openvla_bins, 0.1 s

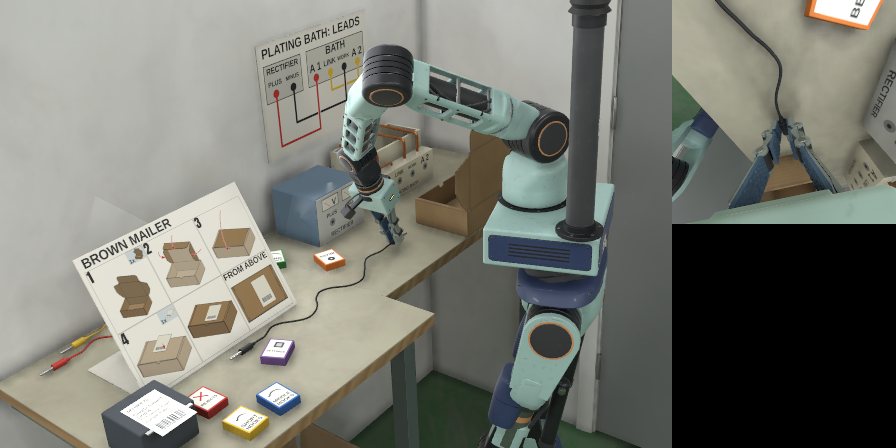R 138 28 2118, 33 64 69, -78 -22 58, 13. Base. Camera 993, -8 -90 -43

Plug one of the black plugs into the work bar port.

128 121 131 121 117 127 0 128 128 128
